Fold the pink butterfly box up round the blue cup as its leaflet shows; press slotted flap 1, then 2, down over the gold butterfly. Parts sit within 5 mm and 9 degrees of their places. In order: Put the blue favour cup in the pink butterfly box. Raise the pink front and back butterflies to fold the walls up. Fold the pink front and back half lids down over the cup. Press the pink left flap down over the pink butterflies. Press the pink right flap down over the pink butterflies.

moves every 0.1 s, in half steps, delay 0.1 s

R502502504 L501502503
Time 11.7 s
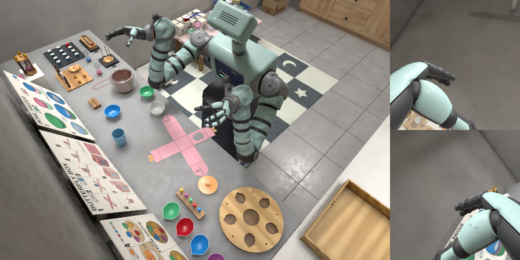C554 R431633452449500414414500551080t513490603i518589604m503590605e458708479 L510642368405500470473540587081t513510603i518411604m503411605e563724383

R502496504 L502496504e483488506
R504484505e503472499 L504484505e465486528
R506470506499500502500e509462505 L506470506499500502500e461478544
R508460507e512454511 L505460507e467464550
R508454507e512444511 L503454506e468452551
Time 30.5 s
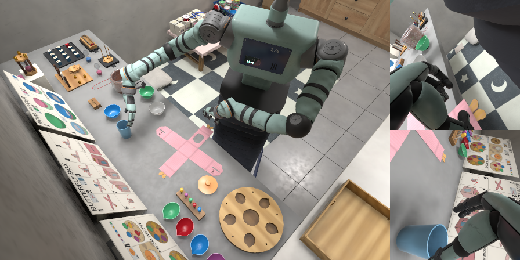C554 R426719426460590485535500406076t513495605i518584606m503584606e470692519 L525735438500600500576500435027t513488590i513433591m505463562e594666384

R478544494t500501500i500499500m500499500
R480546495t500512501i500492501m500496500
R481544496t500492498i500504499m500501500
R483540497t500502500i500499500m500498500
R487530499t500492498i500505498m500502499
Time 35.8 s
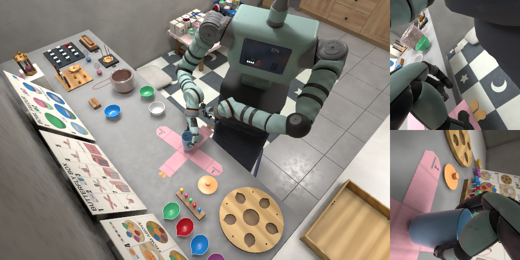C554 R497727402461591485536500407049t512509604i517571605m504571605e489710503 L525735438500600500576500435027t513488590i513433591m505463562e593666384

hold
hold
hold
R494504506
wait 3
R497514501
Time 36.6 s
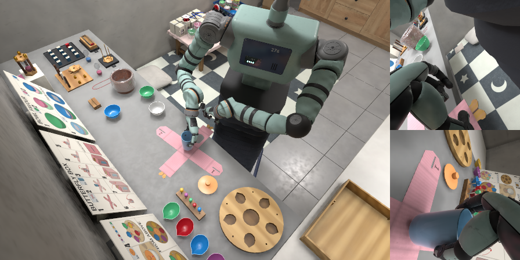C554 R497727403461591485536500407049t512509604i517571605m504571605e488710504 L525735438500600500576500435027t513488590i513433591m505463562e593666384

R497524501
R498526503
R498526503
R498520503
R498516503
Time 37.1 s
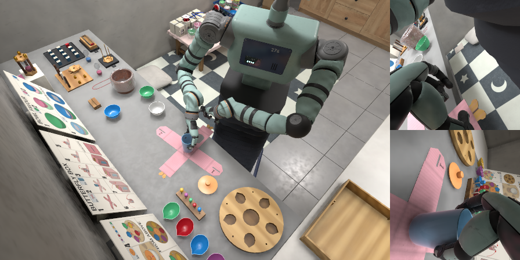C554 R497732402461591485536500407049t512509604i517571605m504571605e489710505 L525735438500600500576500435027t513488590i513433591m505463562e593666384

hold
R495508504t502513499i500492500m500496500
Rt501504500i500497500m500499500
Rt500499500i500501500m500501500
R498504503i500501500m500501500
Rt500498500i500502500m500502500
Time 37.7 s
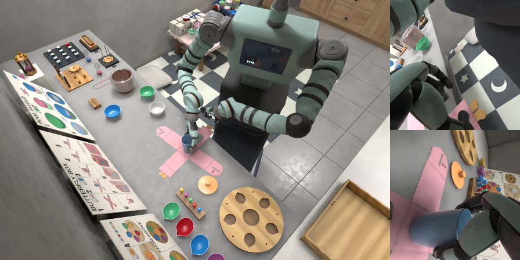C554 R497733402461591485536500407052t513507604i518572605m503573605e489710505 L525735438500600500576500435027t513488590i513433591m505463562e593666384

Rt500498500i500502500m500503500
Rt500493500i500505500m500506500
Rt500489500i500510500m500510500
Rt500489500i500509500m500509500
Ri500506500
hold
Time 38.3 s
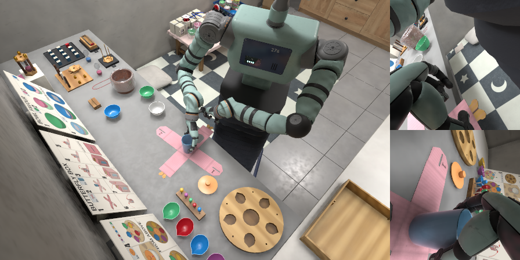C554 R497733402461591485536500407073t513497605i518582606m503583606e489710505 L525735438500600500576500435027t513488590i513433591m505463562e593666384

hold
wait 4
R498502503
R498500503
R500498504
R503490506
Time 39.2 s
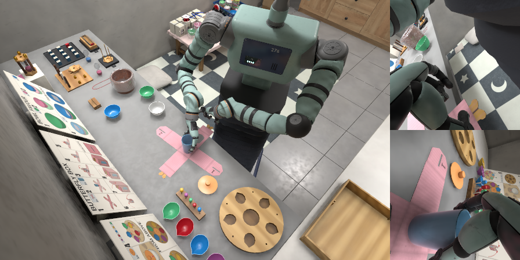C554 R497733402461591485536500407078t513494604i518584606m503585606e489710505 L525735438500600500576500435027t513488590i513433591m505463562e593666384

R507482508
R510472510
R515466511
R515466511
R513470510
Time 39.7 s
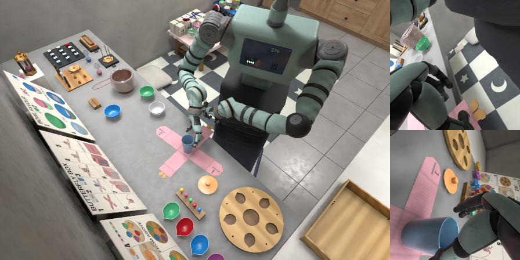C554 R501724404461591485536500407078t513494604i518584606m503585606e491711504 L525735438500600500576500435027t513488590i513433591m505463562e593666384

R507478508
R503490506
R500500504
hold
R495504504
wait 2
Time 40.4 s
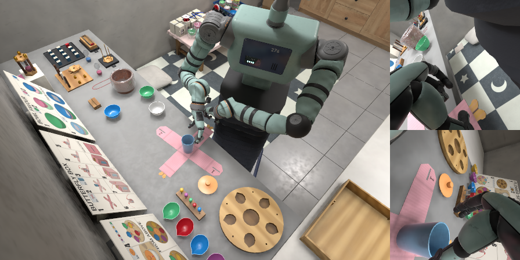C554 R503719405461591485536500407078t513494604i518584606m503585606e492712501 L525735438500600500576500435027t513488590i513433591m505463562e593666384

Ri499501500m500494499
Rt500499499i498502499m500476494
Rt500497499i496503499m501458477
Rt500496499i496503499m502461464
Rm503478468
hold
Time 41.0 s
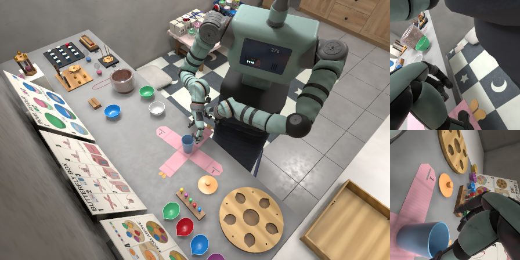C554 R503719405461591485536500407061t512491604i514586605m504543584e492712501 L525735438500600500576500435027t513488590i513433591m505463562e593666384

Rm500498493
Rm500499495
R495504501t500502501i499497501 L501506505
R482500487502496497500t500507501i499492499m500500498 L500514504
R464494470505490491500t500510498i500488493 L500524504498498499500
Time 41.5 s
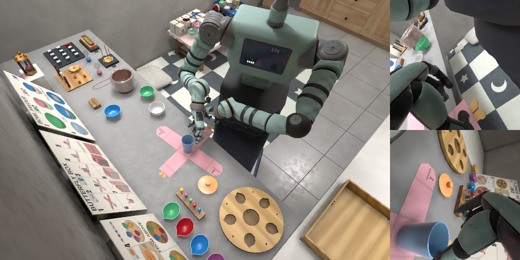C554 R503719404461591485536500407059t512490603i513587605m505536563e492712501 L525735438500600500576500435027t513488590i513433591m505463562e593667384

R444492452508482486500t500511494i500489489 L500528504
R431492440512476484500i501491488e447466384 L499528502
R427496438513474482500t501504495i500498494e450458382 L499528502500498500500
R432502438512474479500t497498492i500497496e455452385 L501526503
R434506439512474479500i500497498e464448382
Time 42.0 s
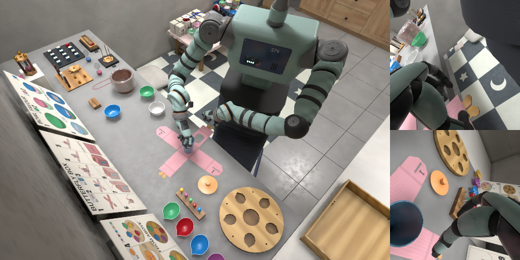C554 R489717390475596488553503415032t513508606i513569593m505536563e479705485 L525741437500600500577500437027t513488590i513433591m505463562e594671386

R435508440514474480500t499500488i500497499e477442376 L503506506
R435516440514474480500t499502493e489436370
R438526444511474481500t500504495e503430366
R453548457508480486500t500504498
R471570474505488491500t500502500i500497499m500500499
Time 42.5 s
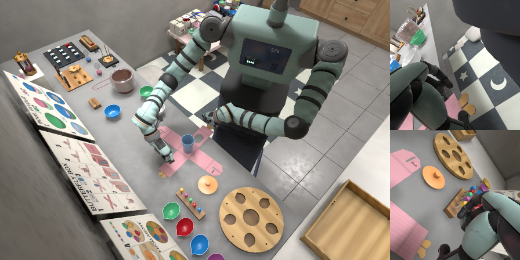C554 R472721372496600497573501432030t513509592i513567591m505536563e472691461 L525743437500600500578500437027t513488590i513433591m505463562e595672387

R488582493502494497500t500501500i500500499m500501500
R500584504t500501499i500501500 L500502507498500499500
R504570509t500501499
R505548512
R504524509m500499500
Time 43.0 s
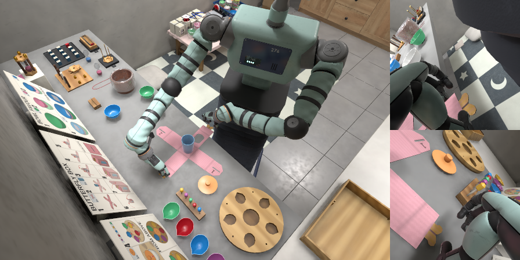C554 R468740367501600500577499437028t513512590i513567591m505537563e477688450 L525743437500600500578500437027t513488590i513433591m505463562e594672387

hold
hold
R504500509
hold
L501504505
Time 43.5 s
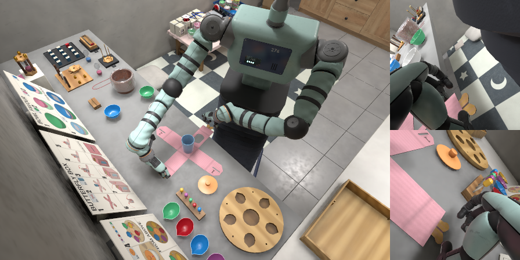C554 R468744368500600500577500436027t513512590i513567591m505536563e478688449 L525743437500600500578500437027t513488590i513433591m505463562e594672387

R506504506500498500500 L502510504
R509510505 L502518504
R506514506 L503522506
R505516507 L502524508
R506516510 L501522505500500500500
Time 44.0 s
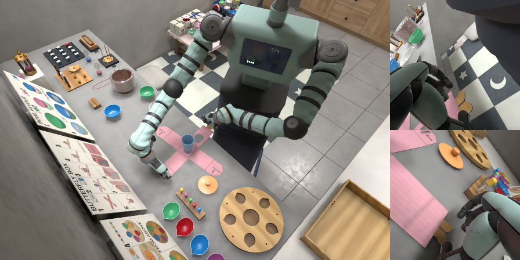C554 R469746367500600500578500437027t513512590i513567591m505536563e479688448 L525746437500600500578500437027t513488590i513433591m505463562e595674388

R505512512 L501518505
R505508512 L501516505
R506506510 L501514505
hold
Rt501500500
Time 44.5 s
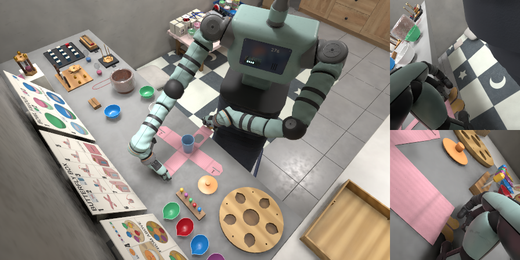C554 R469750367500600500578500437027t513512590i513567591m505536563e480687446 L525750437500600500578500437027t513488590i513433591m505463562e595677389

L501504505
Ri500500501
Rt500502500i500498501 Lt500498500i500503500
R506500510t500504500i500495500 Lt500496500i500505500
Rt500504500 L501504505
Rt500504500i500495500 Lt500497500i500505500
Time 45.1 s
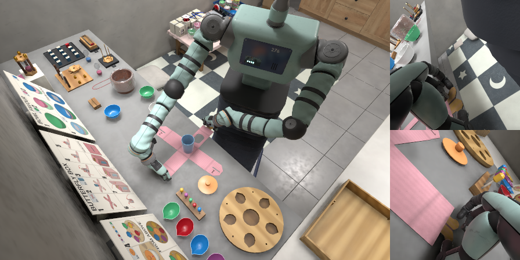C554 R469750367500600500578500437023t513514590i513564591m505536563e480687446 L525750437500600500578500437023t513486590i513436591m505463562e595677390

Ri500496501 Lt500502500i500501500
Ri500496501 Lt500499500i500502499m500500499
Rt500498500i500499500 Lt500496499i501504498m500500497
Rt500501499i500497499m500500499 Lt501494499i501505498
Rt500504499i501496499m500500497 Lm500500497
Rt500505499i501495499 Lt501494499i501507499m500500497
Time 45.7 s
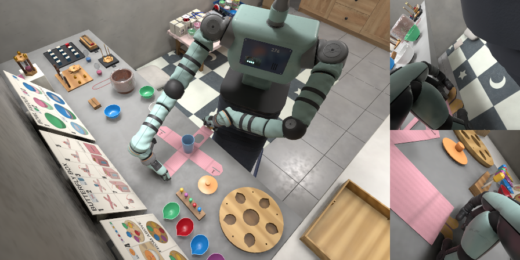C554 R469750367500600500578500437020t513515590i514561591m505536562e480687446 L525751437500600500578500437021t513484590i514439591m505463560e595677390

Rt500506499i501493499m500500497
Rm500500497 Lm500500497
hold
Rm500500497
Lm500500498
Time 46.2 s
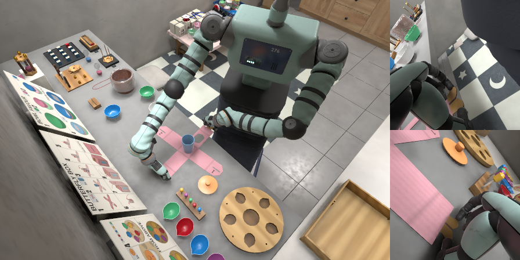C554 R469750367500600500578500437020t513516591i514561591m505536557e480687446 L525751437500600500578500437020t514484591i514439591m505463556e595677390

R505502512
Rm500500498
Lm500499498
hold
Rm500501498
hold
R505500512
R506496510 L501498505
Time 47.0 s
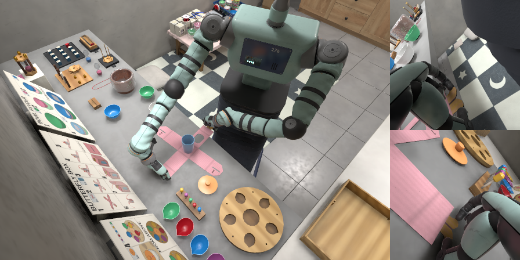C554 R469750367500600500578500437020t514516591i514561591m505537553e480687446 L525751437500600500578500437021t514484591i514439591m505462552e595677390

R506490510 L501492505
R504484509 L501486505
R504478509498500499500 L501484505501500498500
R505472512494500503500 L501478503505500496500
R506468513492500507500 L499470502508502493500
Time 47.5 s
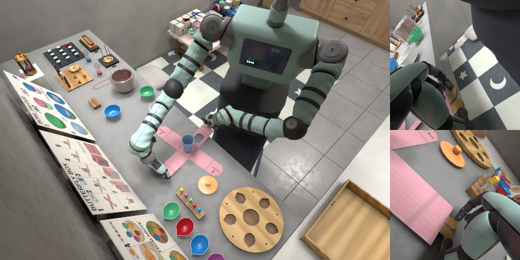C554 R469746367500600499578500437020t514516591i514561592m505537553e479688448 L525747437501600501578500437020t514483591i514439592m505462552e595675388

R506464513488502509500 L496466500510502490500
R508460514485502510500 L491462495514500487500t500496499i501504499m500501502
R511458518485500510500 L487458490514500487500
R513458521485500510500 L485456487514500487500
R517458526484500512500 L482456483515500486500i500504499m500500502
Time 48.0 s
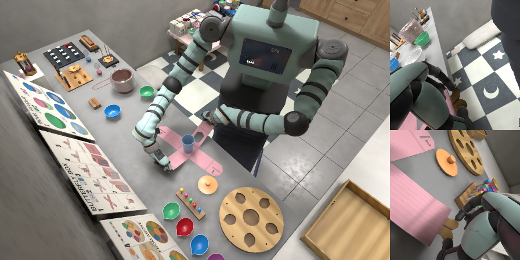C554 R471735370489599487578500437020t513516591i514561592m505537553e477695461 L523736435510599513578500437019t515483591i515440592m505463554e591664385

R521458528483500513500 L478456478515500486500
R523462532483500513500 L474458476517498487500
R522466534484500512500 L472462472518498485500
R523470536484498512500 L471468470515500486500
R523474536484498512500 L472474472514500487500
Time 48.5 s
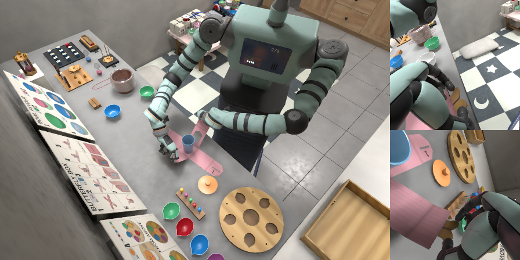C554 R477723377476593472578501437020t513516591i514561592m505537553e476701475 L518723428523593528578500437019t515483591i514440592m505463556e589662385

R520482530488500509500 L474480476513500489500
R513492521493500505500 L484488484508500493500
R499506506499500497500t501505498 L499502502500500500500
R485518487507500492500 L512516519493500505500
R475528474513500489500t501506498i501493497e499482417 L521528528486500508500e537498471
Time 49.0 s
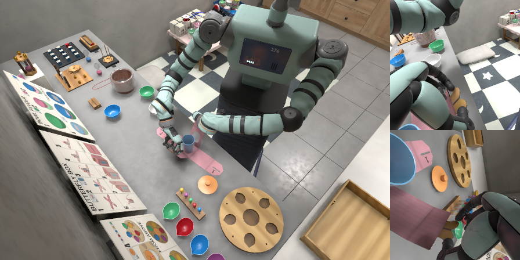C554 R480719381472590466578500437020t513516591i514561592m505537553e477703483 L515720424527590534578501437019t515483591i514440592m505463556e586662388

R470534471515500486500t501504499i501494498 L525536533482500511500t499498499
R470540471515500486500t500501500i500498500 L526540535481500512500t499499500i500501500
R472542472517500487500t500499500i500501500 L522542534483500513500t500501500i500499500
R478542478516500488500t500498500i500502500 L518542529484500512500i500498500
R484538484513500489500t500497500i500503500 L516538525487500511500t499503500i499497500
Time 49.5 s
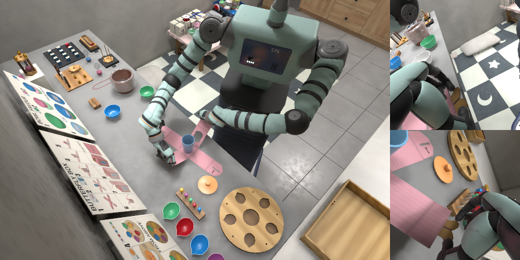C554 R473729372484597480578500437021t513516591i514561592m505537553e475699470 L521730432516597520578500437020t515484591i514439592m505463556e590661385

R489528491509500492500t498495500i499506500m500499503 L513528521491500508500t499503500i499497500
R491518495506502494500t500490504i499511503m500500505 L511518518492500507500t498507501i499492500m500500503
R485508487509502492500t500488509i499515510m500500505 L515508522489500507500t498511506i499488506m500500505
R477502480515504486500t501486512i500517512m500500505 L525502528485500510500t499513511i500484513
R480500486514514483500t501485508i500515507m500500505 L536502518484500512500t499515511i500486512m500500503
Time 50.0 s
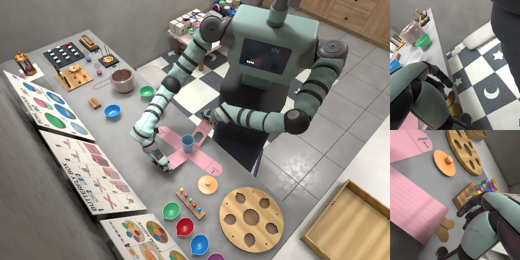C554 R469735368493599491578500437041t512503598i512577600m505537558e475694460 L525735436508599509578500437035t513493595i512428596m505463559e590661384

R488500500511524485500t502489503 L541504501484500512500t502515506i501489505m500500502
R496500511507530488500t500494500 L546508485488500509500t501509502i501493500e571494460
R500500516501532489500t499497500m500500501 L544510475492502507500t499504500i500496499
R501502519501532489500 L535508479494502503500t499502499
R500504521502532488500 L527508485495502501500t499501500
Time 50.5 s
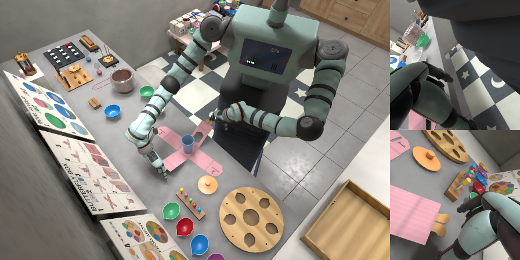C554 R467734368505600499559496420061t513489603i512589604m505537562e475692457 L535735432497600498578501437060t513510604i513412604m505463562e601663379

R498506520502534488500 L515506495
R499504518503534490500 L505506503498500499500
R499504518503532490500
R499504518502532488500
R501504519502532488500
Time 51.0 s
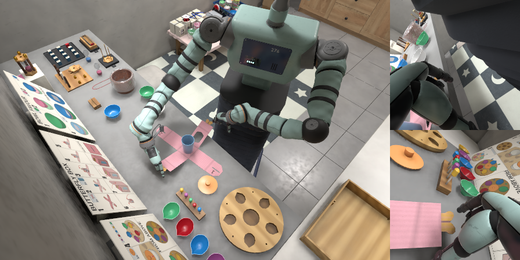C554 R467735372515599500531495405061t513489603i512589604m505537562e475697467 L538736429496600496578500437061t513511603i513411604m505463562e605663378

R501504519501532489500
R499506518503532490500
R501506519504534489500e518510485
R501504519502534488500e521510484
R501504519501532489500
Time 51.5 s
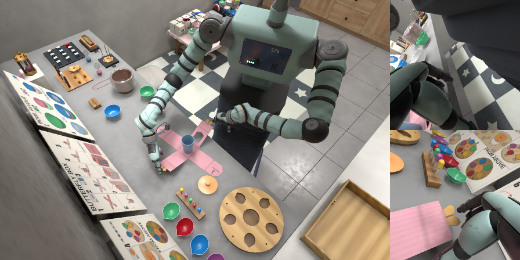C554 R468735377524597497498497400060t512489603i512589604m505537562e477701475 L538736430496600496578500437061t513511603i513411604m505463562e605663378

R499504518503528490500
R498506515503524490500
R499506511501514494500
hold
hold
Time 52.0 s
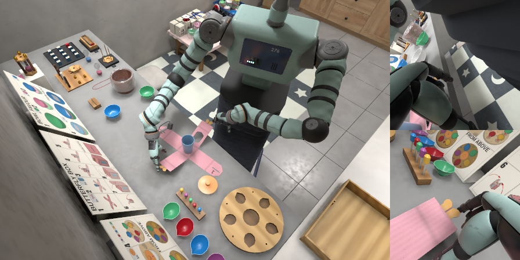C554 R468736379530595493478500403061t512489603i512589604m505537562e480705480 L538736430496600496578500437061t513511603i513411604m505463562e605663378

hold
hold
R501502503
R501500503
hold
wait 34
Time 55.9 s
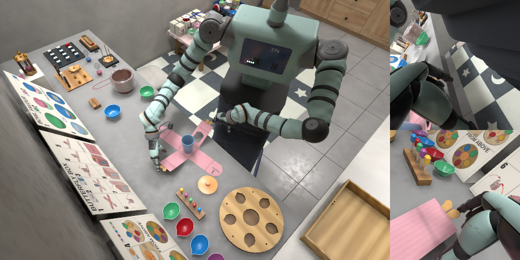C554 R469735379530595493478500402061t512489603i512589604m505537562e480705480 L538736430496600496578500437061t513511603i513411604m505463562e605663378

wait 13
Le531492486
Le549520491
Le561540498
L501504505e564550505
Le563554511
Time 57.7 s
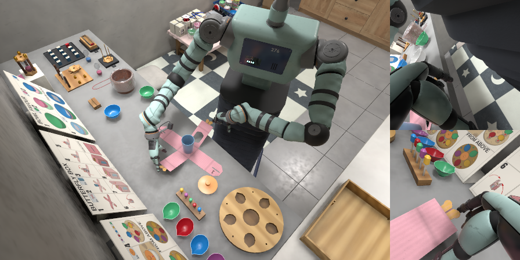C554 R469735379530595493478500402061t512489603i512589604m505537562e480704480 L538736430497600496578500437061t513511603i513411604m505463562e610671379

Le555538508
hold
hold
hold
L500502504
hold
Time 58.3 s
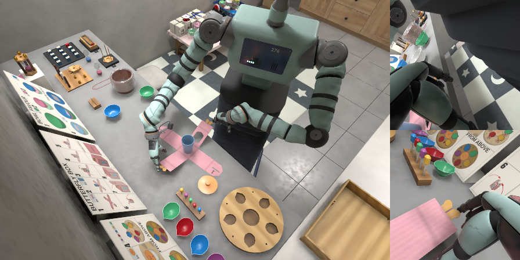C554 R468736379530595493478500402061t512489603i512589604m505537562e480704480 L538736429496600496578500437061t513510603i513411604m505463562e616681384

hold
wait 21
R495514501500502500500
R491524499 L498502503
R498514503 L493496496
R506496513 L488490489498502499500
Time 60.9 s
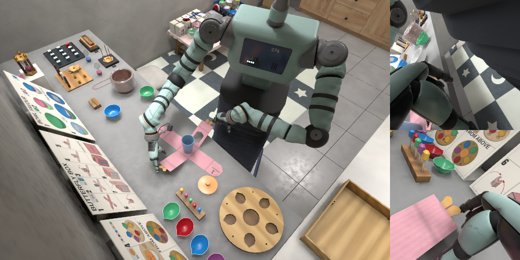C554 R468738379530595493477500403061t512489603i512589604m505537562e480705479 L537736429496600496578500437061t513510603i513411604m505463562e616681384

R512480519 L488484489
R515470522 L487480490
R517460526i501500500 L485474489
R522456531 L481466485
R526458535 L474460476
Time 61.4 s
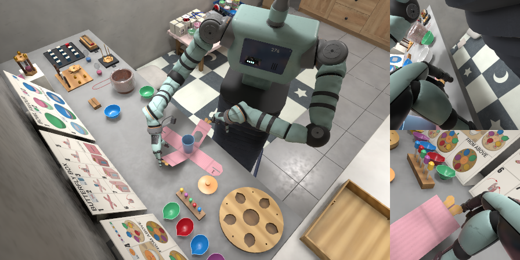C554 R472729384530595493477500403061t512489603i512590603m505537562e480705484 L534729424496600496577500437061t513510603i513411604m505463562e613675381

R527460538e499500486 L470460471
R529464542 L468464468
R532470544 L465466464
R535474548 L462472462
R535480548 L462478462
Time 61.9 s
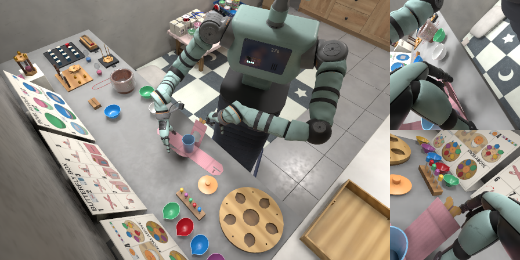C554 R481718394529595493477500403060t512489603i513587605m505537562e479706493 L525718414497600496577500436061t513510603i513411604m505463562e608664377

R532486544 L465484464
R528492539e505504482 L470490469
R521498533 L476496477
R515502522 L484500484
R506504513
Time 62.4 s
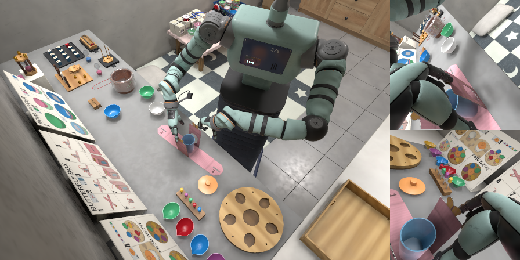C554 R489714404529595493477500403060t512489603i513587605m505537562e481706502 L517714404497600496577500436061t513510603i513411604m505463562e603660378

L496500502
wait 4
R497506505
hold
L497502505
hold
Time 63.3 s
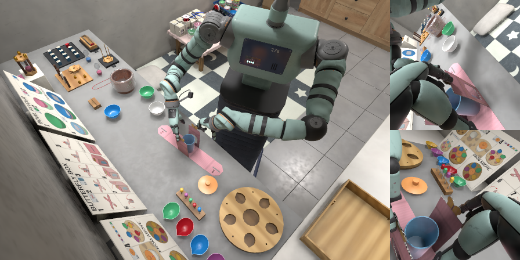C554 R489715405530595493477500403060t512489603i513587605m505537562e481706503 L517714403496600496577500436061t513510603i513411604m505463562e602660378

hold
hold
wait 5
R505506512500506500500 L497502501
R512506519500514500500 L495502497500502500500
R516504516499520497500 L493502496500504500500
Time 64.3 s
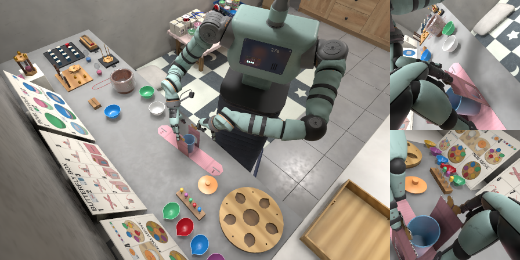C554 R490715406529595492474500404060t512489603i513587605m505537562e482706504 L516714403496600496577500436061t513510603i513411604m505463562e602660378

R514506512499524495500 L495502497
R512506507497528494500
R512508502495530493500
R509508501494532490500
R507508500495530493500
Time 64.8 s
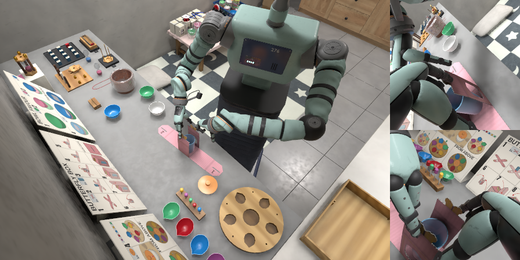C554 R495715407531593482450500414060t512489603i513587605m505537562e490710507 L515714401496600496576500435061t513510603i513411604m505463562e601661378

R505508499497526494500
R501506498496520495500 L502500504
R497506501494510494500 L517496503501498498500
R495506504495502493500t500507502i499497501 L530490501503496499500
R495506504495500493500t500513502i499491501 L524494498509486501500
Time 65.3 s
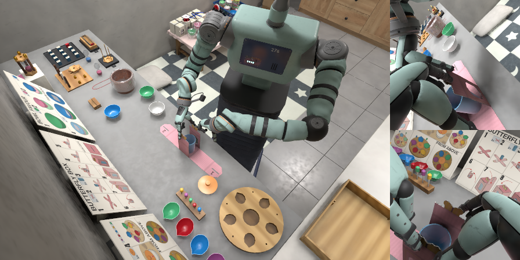C554 R496715406532590472435500424059t512490603i513587605m505537562e498713507 L518713401496600497577501436061t513510603i513411604m505463562e603660378

R495506504492500493500t500515501i499488501 L513500494516474500500
R494508506492500493500t500511500i500490500 L503502490521470500500
R494508506493500492500t500508499i500491499 L500504488521468500500
R495506504493500492500t500509500i500491500 L499506490519468499500
R495506504495500493500t500505500i500496500 L500506493519470499500
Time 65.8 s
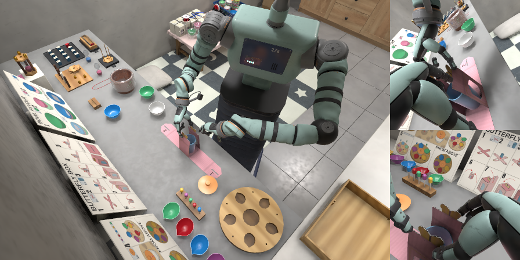C554 R496715406538586467435500424034t512507605i512571605m505537562e499713510 L521713398494599512590510458061t513510603i513411604m505463562e612662375

R496506507493502492500t500499500i501500500 L500506493520470502500
R496506507492500493500t501501500i501497500 L501504491520470502500
R497506505492500493500t501506499i501492499m500500498 L501506494519470499500
R495506504493500492500t501510499i501489499m500500497 L499506495519470499500
R495508504495500493500t500509499 L498508496518470501500e536526505
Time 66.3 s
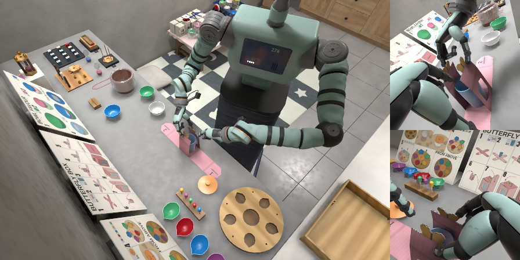C554 R496715406544581462435500424027t513511604i513565605m505537561e500713513 L521714395487595529598517488061t513510603i513411604m505463562e618666375

R495508504495500493500t500512499i500490499m500500497 L496510500520468502500t500496501i500504501e535528506
R497506505493500492500t500507499i500494499 L493510500521468500500e531524506
R497504505492500493500m500500497 L491510504519470499500
R497506505492500493500t500502500i500498500 L489512507518470501500
R497506505493500492500t500500501i500500501 L486512508518470501500
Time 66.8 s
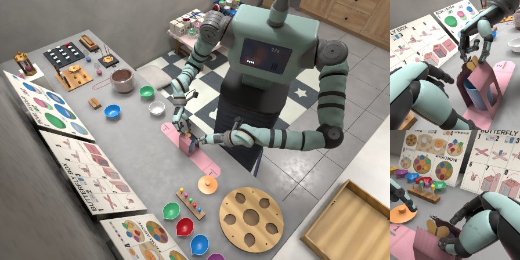C554 R496715406549576457435500424014t513521603i513557604m505537557e501712515 L518715393475588541596517521055t513507604i513415605m505463562e622672377

R495506504493500492500 L485514510521470500500
R495508504493500492500m500500502 L487516511521470500500
R497508505493500492500t500502500i499498500 L485516510518470501500
R497506505494500494500m500500503 L485516510518470501500
R497506505498500496500t500501500i500499500 L483514509520470502500
